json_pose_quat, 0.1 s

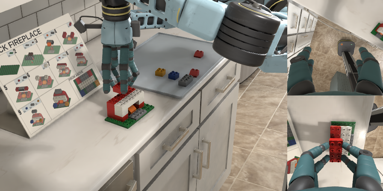R 511 -144 1023, -2 0 -100, -89 45 2, 26, tips 19 -19 131, 19 23 131, -19 22 131, -19 -21 131. L 453 292 1274, 0 0 -100, 0 -100 0, 112, tips 19 66 131, 19 -66 131, -19 -66 131, -19 66 131. Base. Camera 315 1206 1726, 8 -87 -48, -100 -8 -1
{"right": {"position": [0.511, -0.144, 1.023], "rotation": [0.008, 0.525, -0.851, -0.005], "gripper": 0.026, "thumb": [0.019, -0.019, 0.131], "index": [0.019, 0.023, 0.131], "middle": [-0.019, 0.022, 0.131], "ring": [-0.019, -0.021, 0.131]}, "left": {"position": [0.453, 0.292, 1.274], "rotation": [0.001, 1.000, 0.001, -0.001], "gripper": 0.112, "thumb": [0.019, 0.066, 0.131], "index": [0.019, -0.066, 0.131], "middle": [-0.019, -0.066, 0.131], "ring": [-0.019, 0.066, 0.131]}, "base": [0.000, 0.000, 0.000]}

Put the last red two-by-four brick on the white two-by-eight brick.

{"right": {"position": [0.513, -0.142, 1.012], "rotation": [0.003, 0.524, -0.852, -0.005], "gripper": 0.012, "thumb": [0.019, -0.007, 0.127], "index": [0.019, 0.004, 0.124], "middle": [-0.019, 0.002, 0.124], "ring": [-0.019, -0.003, 0.125]}, "left": {"position": [0.452, 0.291, 1.274]}}
